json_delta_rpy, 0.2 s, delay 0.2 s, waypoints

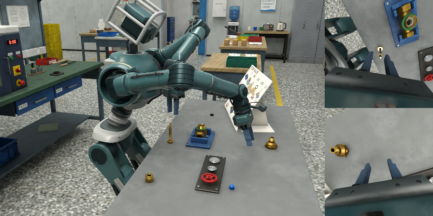R 579 -124 902, 31 -5 -95, -13 -99 1, 48. L 228 -42 969, 0 2 -100, 82 -58 -1, 32. Base. Camera 557 -1316 1434, -27 91 -32, 96 28 -1

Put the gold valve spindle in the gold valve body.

{"right": {"position": {"x": 72.6, "y": -41.2, "z": -6.9}, "rotation": {"roll": -0.7, "pitch": -5.8, "yaw": -2.2}}, "left": {"position": {"x": 1.2, "y": -24.4, "z": -26.9}, "rotation": {"roll": -0.6, "pitch": 0.5, "yaw": -0.2}}, "base": {"forward": -0.4, "left": -0.2, "turn_left": 0.0}}
